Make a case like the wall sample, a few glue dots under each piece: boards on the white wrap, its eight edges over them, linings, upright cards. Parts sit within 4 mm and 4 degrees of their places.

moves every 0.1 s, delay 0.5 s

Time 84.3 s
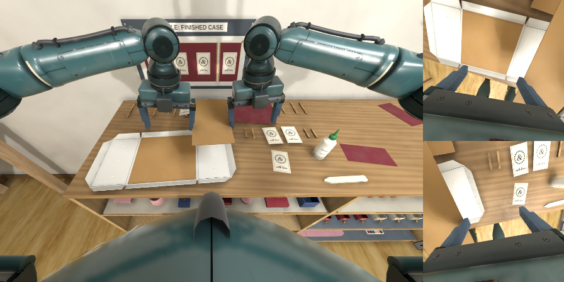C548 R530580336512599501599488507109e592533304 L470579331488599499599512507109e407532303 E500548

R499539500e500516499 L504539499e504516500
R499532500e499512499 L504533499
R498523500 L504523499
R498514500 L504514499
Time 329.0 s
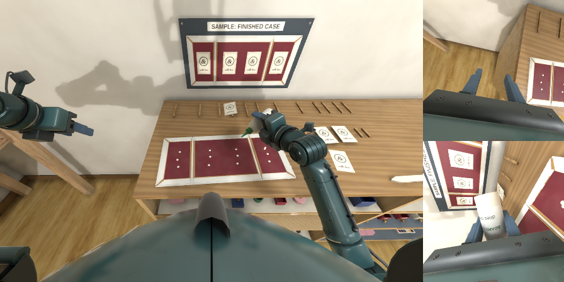C548 R541592355471535589537590477040e580611247 L407581328500586550600500500050e365538238 E500548

R556499498501516524500
R556499498502516524500e494501503
R556500497502517524500e494501507
R556500496502517524500e494501512
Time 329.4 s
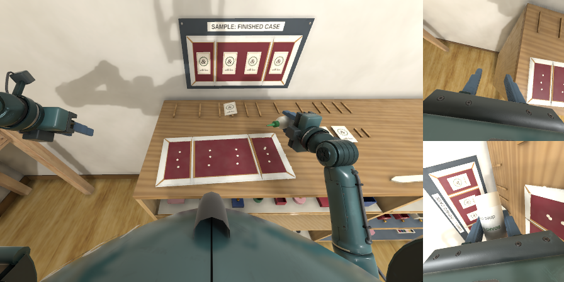C548 R566592356485532594495594467040e576613241 L407581328500586550600500500050e365538238 E500548

R556501496503516524500e495500515
R555502495506515524500e496499513
R556502493509515524500e498498511
R555502492511514523500
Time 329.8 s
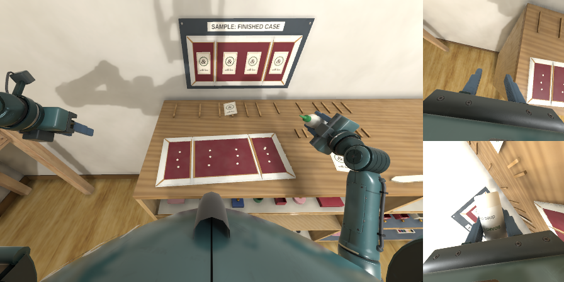C548 R590591355498527596454585475040e573614240 L407581328500586550600500500050e365538238 E500548

R555502492512514523500
R555503492512514523500
R555504491511514523500
R554506491511514524500
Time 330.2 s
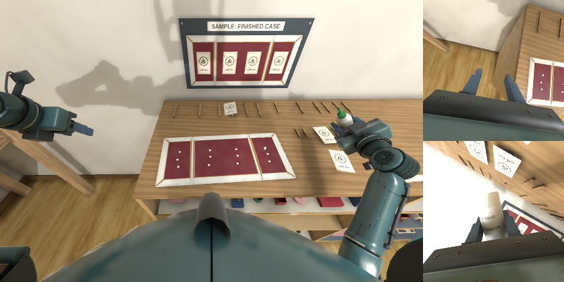C548 R617592353514523596419559497040e571613247 L407581328500586550600500500050e365538238 E500548

R548510492511514523500
R535520495508510515500
R520528497503505506500
R509528498
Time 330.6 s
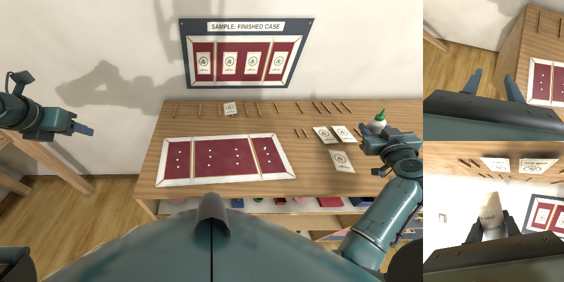C548 R641594350528514595406526524040e573611254 L407581328500586550600500500050e365538238 E500548

R502523499
R499517500
R499512501
hold
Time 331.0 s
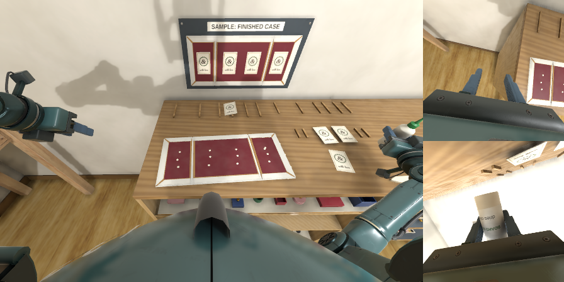C548 R658599347540511591408497540040e574609260 L407581328500586550600500500050e365538238 E500548

R500501500
R500501500500500501500
hold
hold
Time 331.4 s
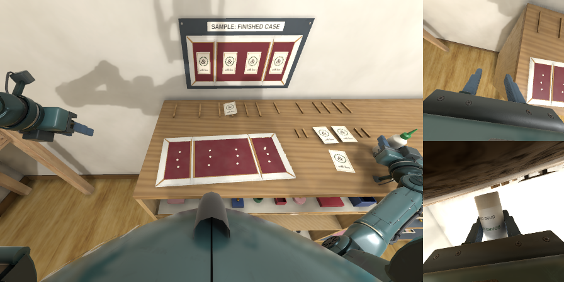C548 R661609347541511591409496541040e575610258 L407581328500586550600500500050e365538238 E500548

R499501500500500500525
hold
hold
hold
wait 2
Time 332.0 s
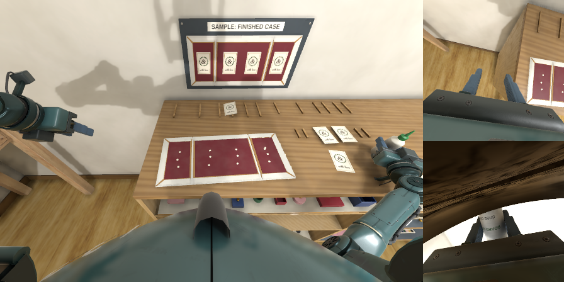C548 R661610347541511591409495541040e575610258 L407581328500586550600500500050e365538238 E500548

R500499499500500500540
R498494495500500500540
R495489490500500500540
R492483483
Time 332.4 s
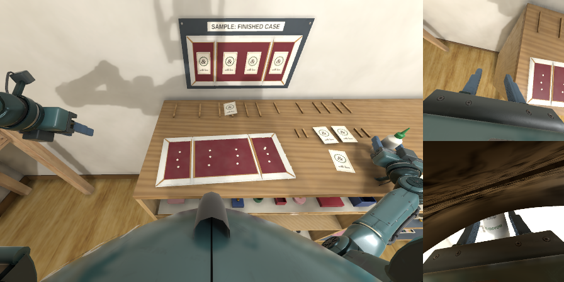C548 R660610347541511591409495541065e575610258 L407581328500586550600500500050e365538238 E500548

R490478478
R490472478498499498500
R491468482495498496500
R491460488490496493500
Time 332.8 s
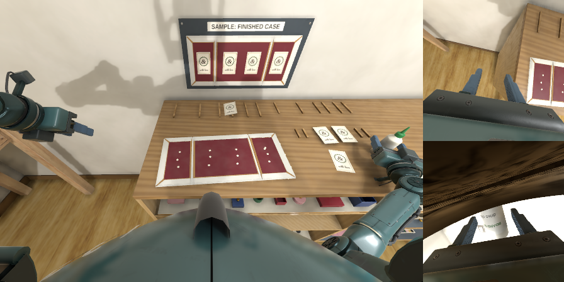C548 R660609346541511591409495541079e574610257 L407581328500586550600500500050e365538238 E500548

R489456495485495489500e524496497
R485463504482492483500
R482476513481488478500
R479486520481486475500
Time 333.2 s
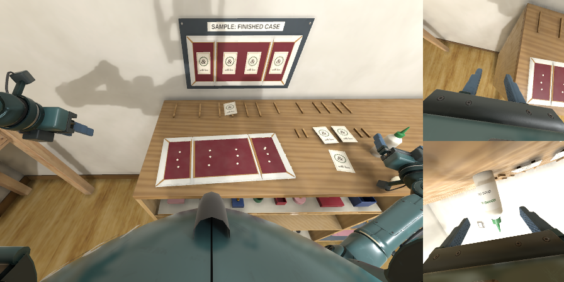C548 R656598336540512591409498541110e571612252 L407581328500586550600500500050e365538238 E500548

R477491523482485473500
R475494523481485473500
R474496522481484473500
R474498519483483474500
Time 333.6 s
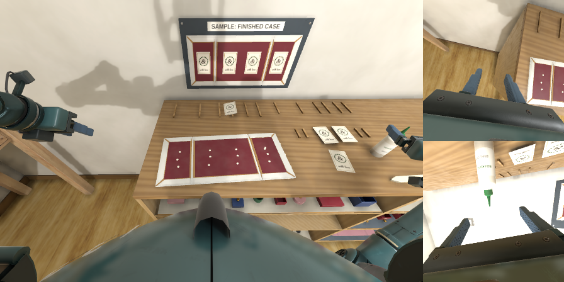C548 R651583335537524590408520532110e579610251 L407581328500586550600500500050e365538238 E500548

R475499517484481474500e531480496
R475500514484479474500
R475502510485479475500
R475502507485479475500
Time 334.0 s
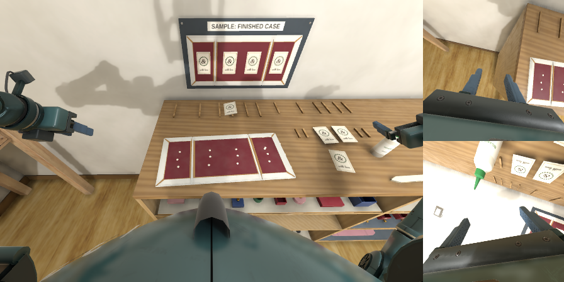C548 R642578344529537588420560501110e592606250 L407581328500586550600500500050e365538238 E500548

R475502504485478475500
R476501500486477476500
R476501497488476477500
R476501493488475477500
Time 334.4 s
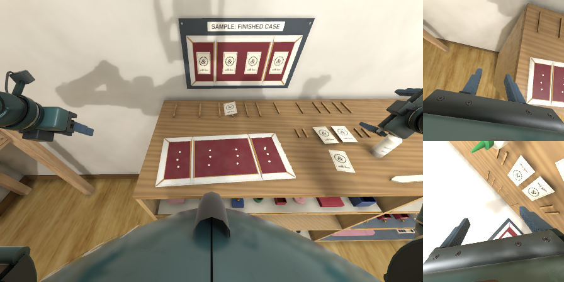C548 R630578352520551584459582460110e608595249 L407581328500586550600500500050e365538238 E500548

R476502490488474478500
R477502487488474478500
R477502484489474478500
R478502481489473479500e516472493
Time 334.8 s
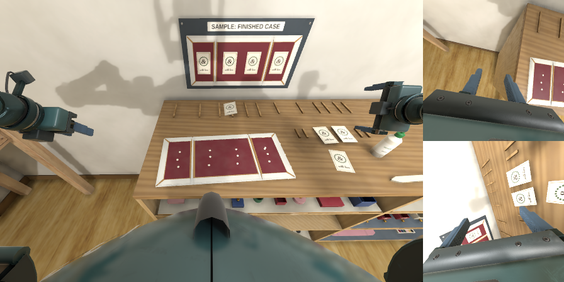C548 R620579353514561578502579438110e616587249 L407581328500586550600500500050e365538238 E500548

R478502479490471480500e514473492
R478502477490470481500
R479502475491470482500
R481502475491471482500
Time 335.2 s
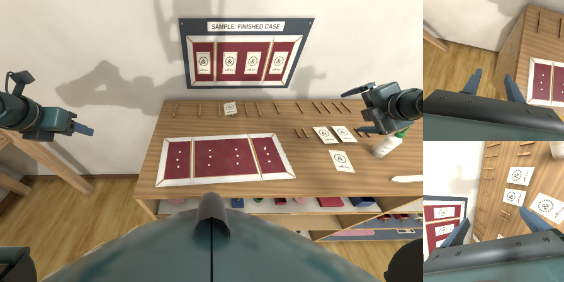C548 R609580348507572569556554438110e625574247 L407581328500586550600500500050e365538238 E500548

R482502476492474483500
R487501482494481488500
R492501488496488493500
R496500495497494497500
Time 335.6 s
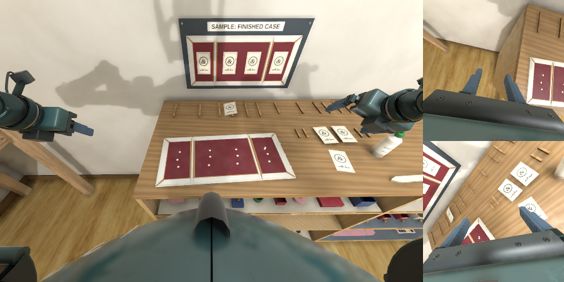C548 R600580340502579561587528460110e629566244 L407581328500586550600500500050e365538238 E500548

R499500499499498499500
R500500500
hold
R500500501500500500463
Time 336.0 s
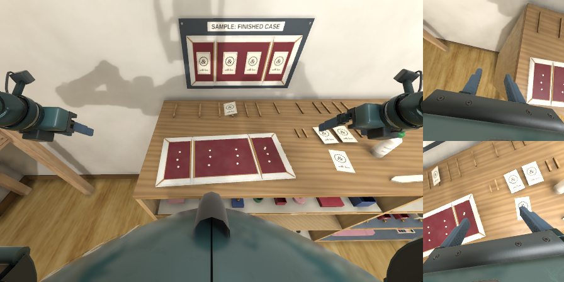C548 R593581329500586551600502497110e632557242 L407581328500586550600500500050e365538238 E500548

R503503504498500500500
R507507509496500500500
R514514518493499500500
R519521525491498500500
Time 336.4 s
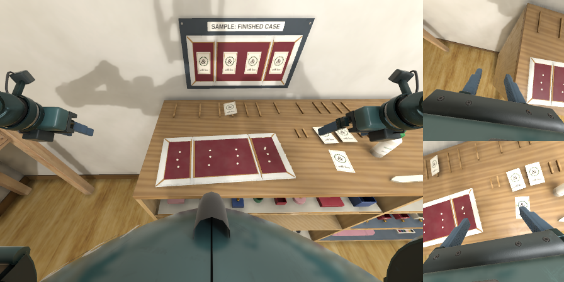C548 R592581328500587550600500500110e633556242 L407581328500586550600500500050e365538238 E500548

R522525529489498499500
R523526531488498499500
R524527532487498499500
R524527531487498499500
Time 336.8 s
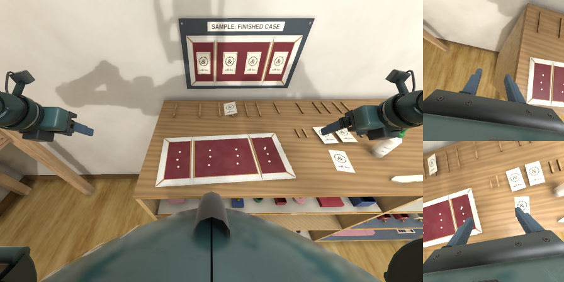C548 R594582330500588547600500501087e633555244 L407581328500586550600500500050e365538238 E500548

R524527532488498499500
R524526532488499499500
R523525529488499499500
R521522526490499499500
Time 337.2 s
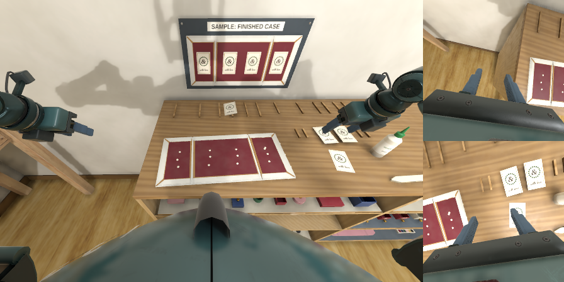C548 R604594344499595530600500504073e625566262 L407581328500586550600500500050e365538238 E500548

R516517519493499499500
R510511512495499499500
R505506506
hold
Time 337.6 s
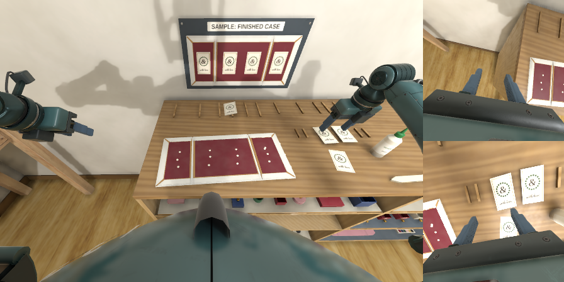C548 R614605358499599511600500507073e613566281 L407581328500586550600500500050e365538238 E500548

hold
R501500500
hold
hold
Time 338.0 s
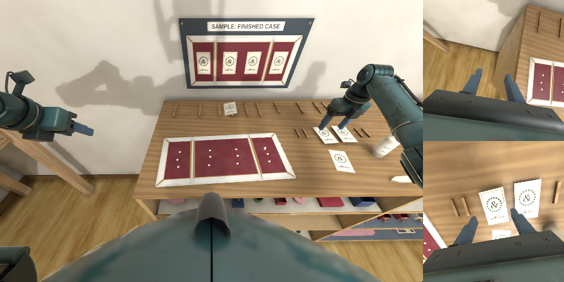C548 R619612365499600500600501509073e605561292 L407581328500586550600500500050e365538238 E500548

R500506500
R500513500
R500518500500499500500
R500519499
R500516500
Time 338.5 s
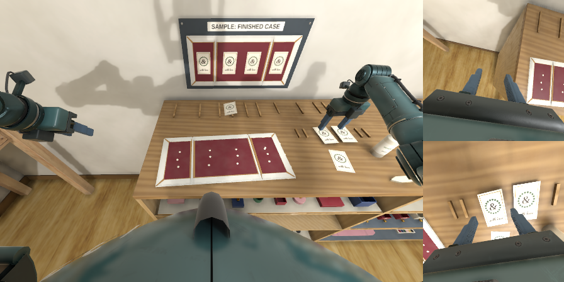C548 R619612365500600500600500509073e605561292 L407581328500586550600500500050e365538238 E500548

R500512500
R500507500
hold
hold
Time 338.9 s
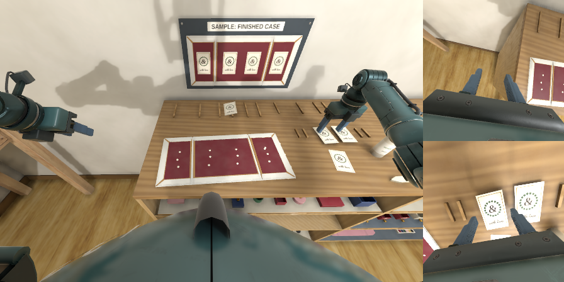C548 R620618365500600500599500510073e604563291 L407581328500586550600500500050e365538238 E500548

R500500500500500500497
hold
hold
R500500500500500500497
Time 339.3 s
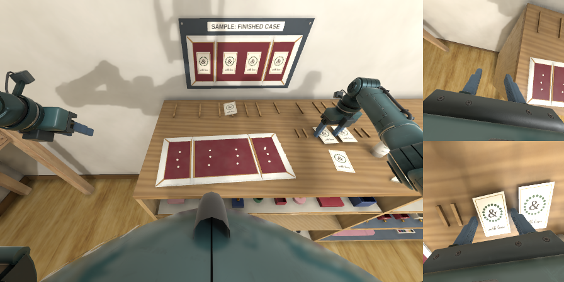C548 R620622365500600500599500510073e603564292 L407581328500586550600500500050e365538238 E500548

hold
R500500500500500500497
hold
R500500500500500500497
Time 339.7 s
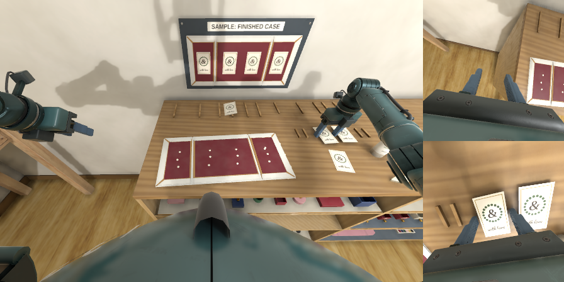C548 R620622365500600500599500510070e603564292 L407581328500586550600500500050e365538238 E500548

hold
R500500500500500500497
hold
hold
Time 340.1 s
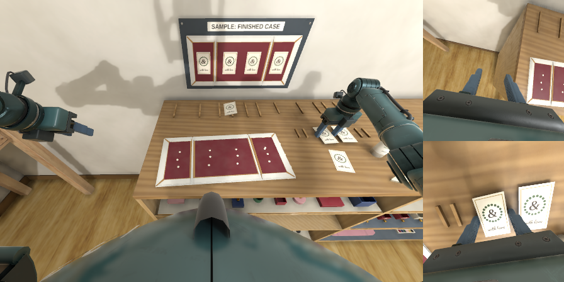C548 R620622365500600500599500510064e603564292 L407581328500586550600500500050e365538238 E500548

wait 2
R500494500
R499487500
R493479498
R483475496
R468483493
R457495490
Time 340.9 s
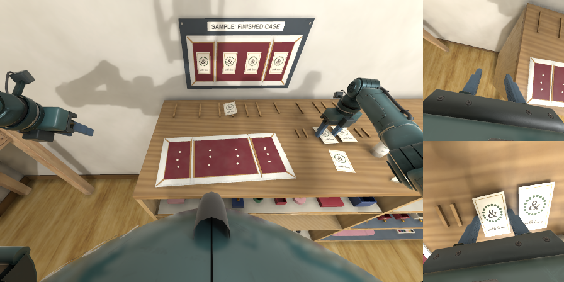C548 R619622365500600500599500510060e603564292 L407581328500586550600500500050e365538238 E500548

R451501489
R450502489499501500500
R450502489
R450502489
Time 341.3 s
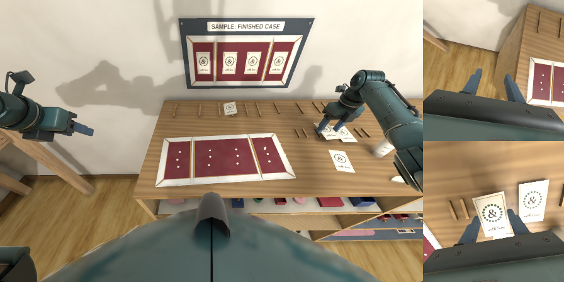C548 R616614364500600500599500510060e605564290 L407581328500586550600500500050e365538238 E500548

R451502489e491510501
R451502489
R451502489e489506505
R451502489e490502507
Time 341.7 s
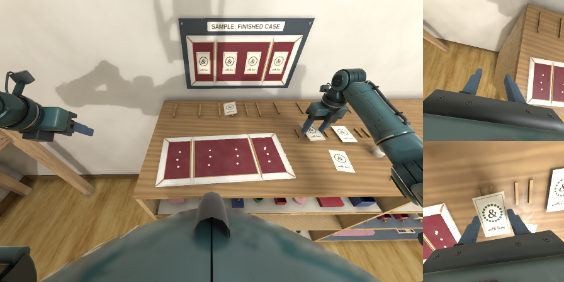C548 R596613359500600500600499509060e605571286 L407581328500586550600500500050e365538238 E500548

R451501489500501501500e491497509
R452501489e487498511
R451501489e485497513
R451502489e482498513
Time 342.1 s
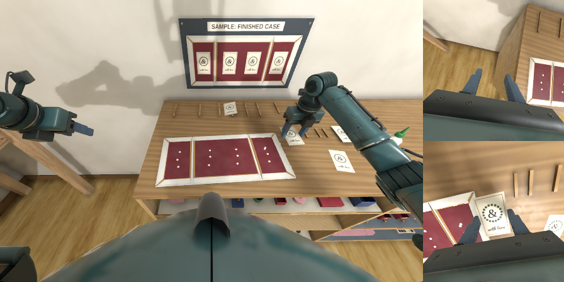C548 R572614354501600500600499509060e600576287 L407581328500586550600500500050e365538238 E500548

R452501490499500501500e480495515
R451502489e476498514
R451502489e472502512
R451501489500501500500
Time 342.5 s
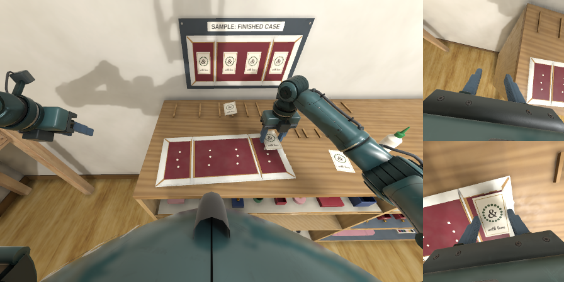C548 R551614349500600500600500508060e594575292 L407581328500586550600500500050e365538238 E500548

R451501489e469499512
R452502490e470494513
R456501490e470496510
R462501491
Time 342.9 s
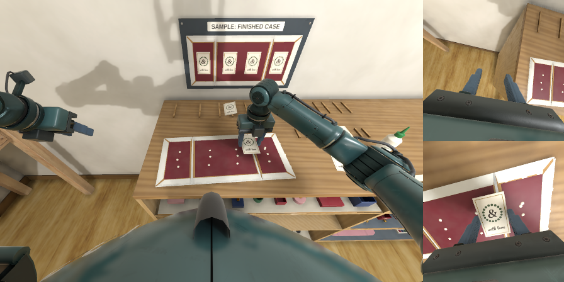C548 R532615345500600500600500508060e587575296 L407581328500586550600500500050e365538238 E500548

R472501493
R483500497
R492500499
hold
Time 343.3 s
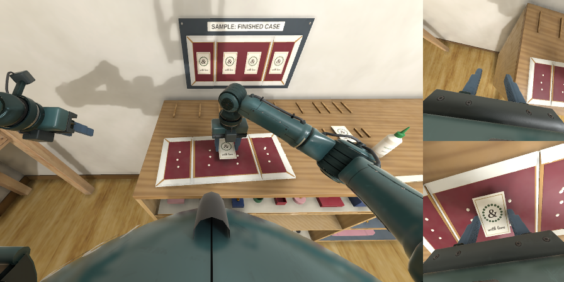C548 R511615340501600500600499507060e574574301 L407581328500586550600500500050e365538238 E500548

hold
hold
hold
R501504499501500500500
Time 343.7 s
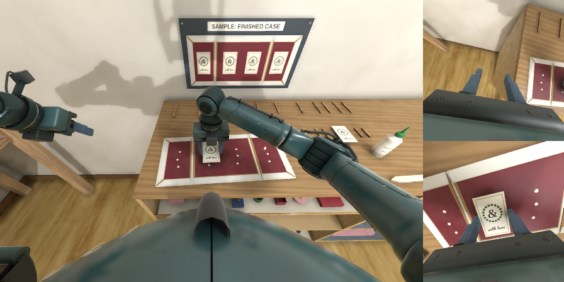C548 R499615337500600500600500507060e564574303 L407581328500586550600500500050e365538238 E500548

R502508499502499500500
R502511499
R501511500
R500510500
R499508500
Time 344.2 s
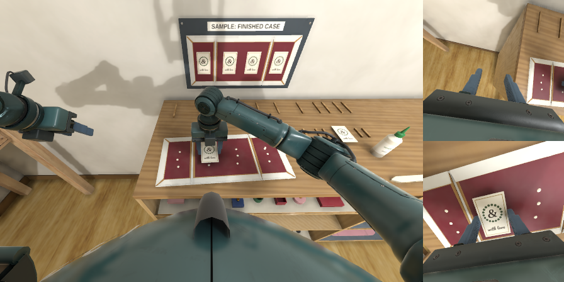C548 R498616337500600501600500507060e564574303 L407581328500586550600500500050e365538238 E500548

R500505500
hold
hold
R500500500
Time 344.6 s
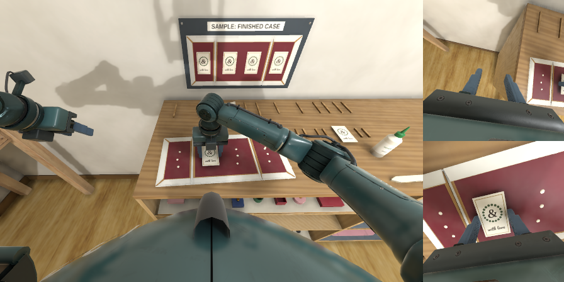C548 R498621337500600502600500508060e565576302 L407581328500586550600500500050e365538238 E500548

R500499500500500501509
hold
R500499500
hold
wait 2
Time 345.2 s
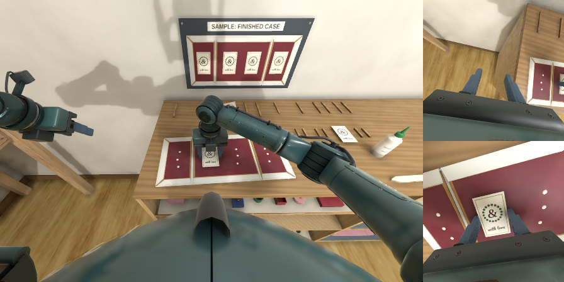C548 R498621337500600502600500508060e564577302 L407581328500586550600500500050e365538238 E500548

R500499500
R500493500
R500484500
R500473500e501485508
R499465499e502474513
R500469499e504473512
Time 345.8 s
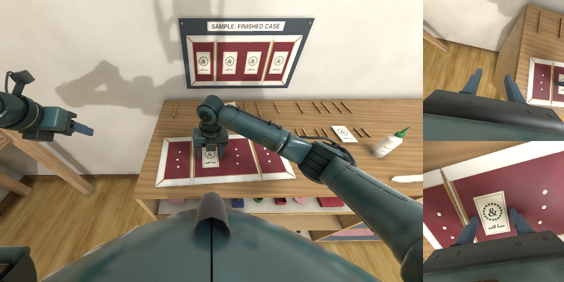C548 R498621337499600502600500508069e565577301 L407581328500586550600500500050e365538238 E500548

R500480500e504478509
R500490500e502487505
R500497500
hold
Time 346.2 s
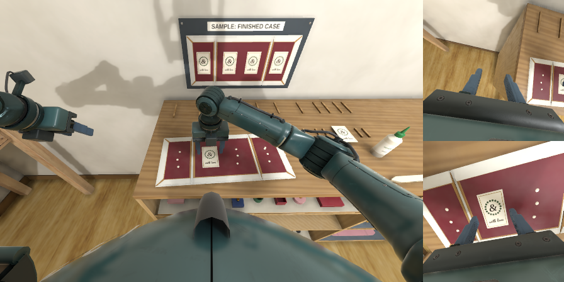C548 R498612337499600502600500508069e565574303 L407581328500586550600500500050e365538238 E500548

hold
hold
R508501501500501500464
R518501502
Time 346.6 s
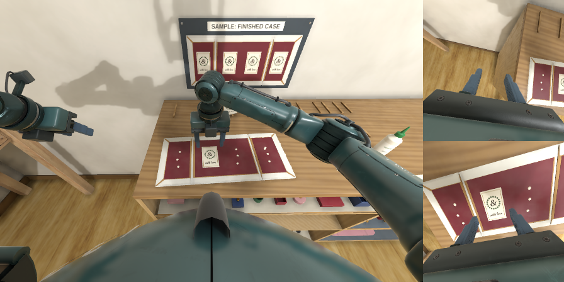C548 R498605337500600502600500508069e567564307 L407581328500586550600500500050e365538238 E500548

R532502503500502500500
R544503504500502500500
R551503505500502500500
R554503505499503500500
R554503506499503500500
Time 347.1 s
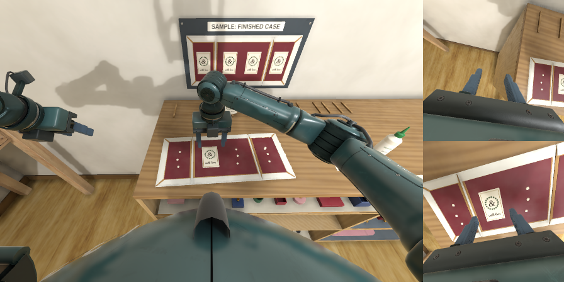C548 R501605337500600502600500507065e568565307 L407581328500586550600500500050e365538238 E500548

R554504506500503499500e539495481
R555504506500503499500e537493480
R554503506500503500500
R555503506500503500500
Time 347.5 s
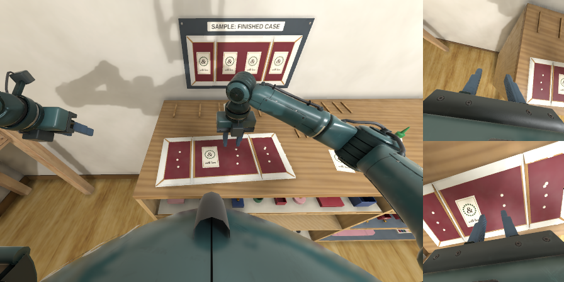C548 R523606339499600502600501503033e587566301 L407581328500586550600500500050e365538238 E500548

R554503505500503500500
R555504505499503500500
R555503506500504500500
R554503506500504499500
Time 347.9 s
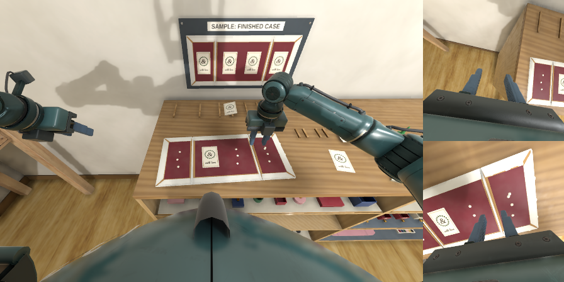C548 R547608342500600502600500499033e603564292 L407581328500586550600500500050e365538238 E500548

R555503506500503499500
R554503506500503500500e514490485
R555504506500503500500
R555503506500503500500
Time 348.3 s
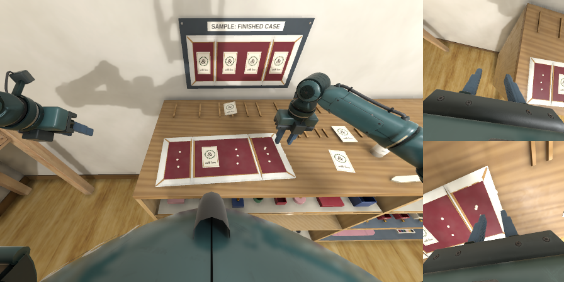C548 R570609344499600501600501494033e614561283 L407581328500586550600500500050e365538238 E500548

R554503506500503499500
R552503505500503499500
R548503505500503499500
R537502504
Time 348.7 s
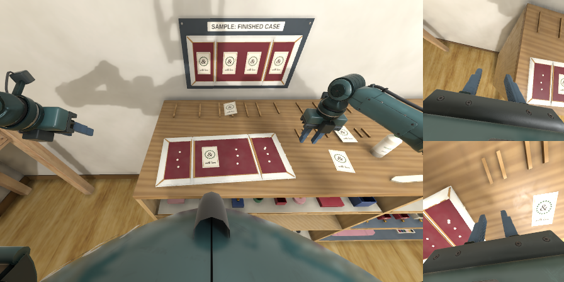C548 R591611346500600501599500490033e619559277 L407581328500586550600500500050e365538238 E500548

R523501503500501500500
R510501502
hold
R500500500
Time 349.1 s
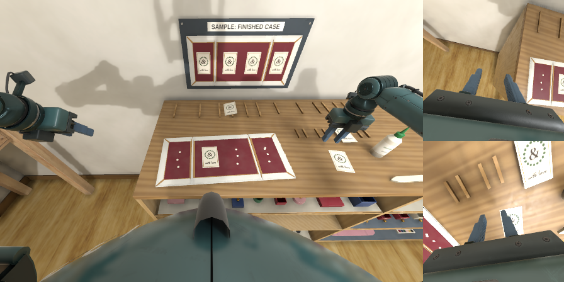C548 R614612349500600500599500485033e622557274 L407581328500586550600500500050e365538238 E500548

hold
hold
hold
R500506499
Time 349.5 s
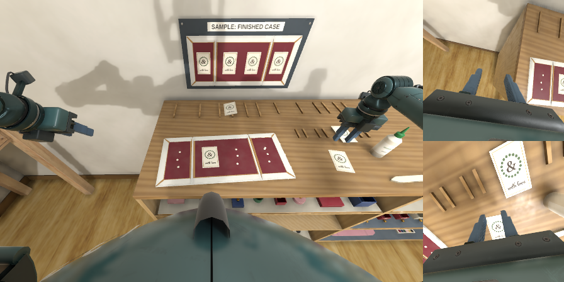C548 R623613350499600500599500484033e621556275 L407581328500586550600500500050e365538238 E500548

R500513499
R501519499
R501521500500499500500
R500518500
R499513500
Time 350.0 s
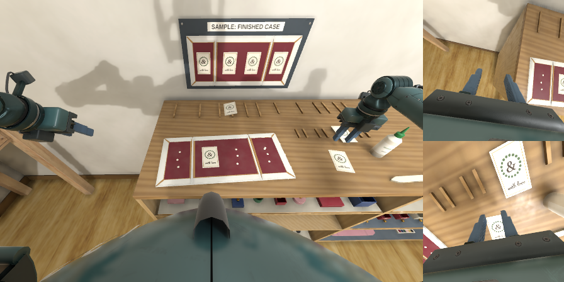C548 R623613350500600500599500484033e621556275 L407581328500586550600500500050e365538238 E500548

R500507500
R500503499
R500503496
R500503491500500500500
